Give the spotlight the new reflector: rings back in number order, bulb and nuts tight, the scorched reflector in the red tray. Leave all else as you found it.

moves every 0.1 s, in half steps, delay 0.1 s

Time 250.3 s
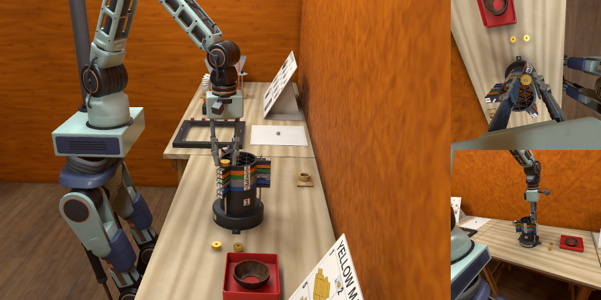C523 R503625528500600500402500482034e443501563

R500500500499388502500
R500500500499388502500e488504474
R500500500500386500500
R500500500502386501500
R502500501500388500500
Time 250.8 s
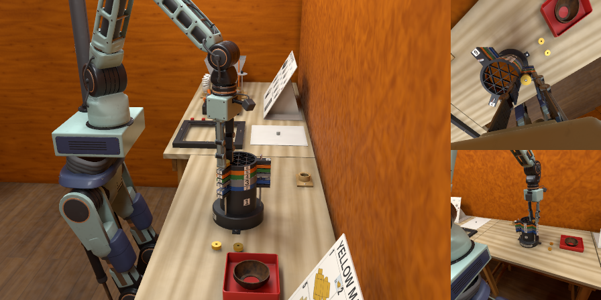C523 R503625529500600500468500405034e440502558

R502500501500388500500
R498500499500386500500
R498500499500386500500
R500500500500386500500
R500500500500390500500e486510469
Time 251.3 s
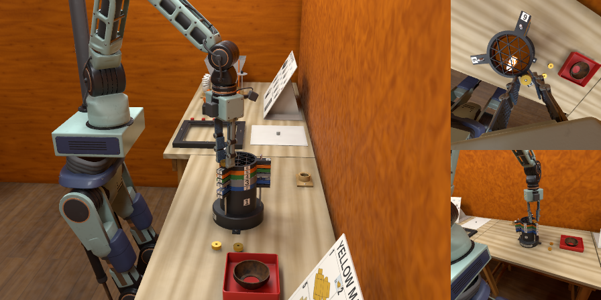C523 R503625529500600500566500425034e437503553

R500500500500386500500
R500500500500388500500
R499500502500388500500
R500500500500396500480
R500502500500436500500
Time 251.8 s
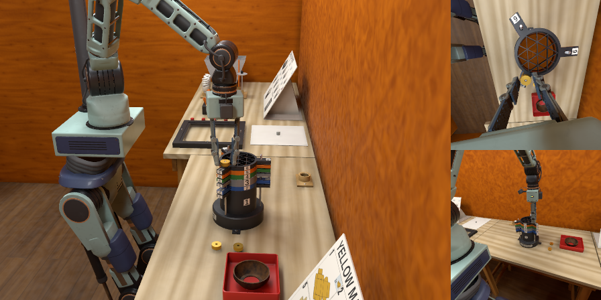C523 R503625529500600500598500520034e433505545

R500502500500484500500
R500502500500542500500
R500502500500590500500
R502500501500610500500
R500500500500614500500
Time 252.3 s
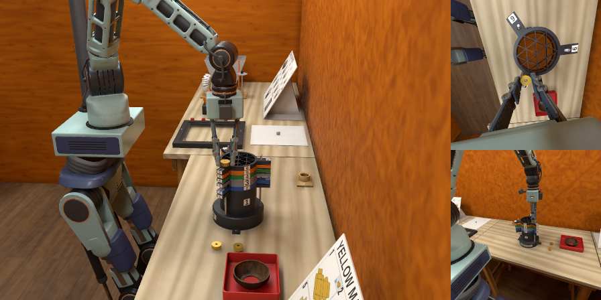C523 R503626529500600500600500495026e433505545

R500500500500612500500e511492523
R500500500500614500500
R500500500500612500500
R500500500500612500500
R500500500500612500500
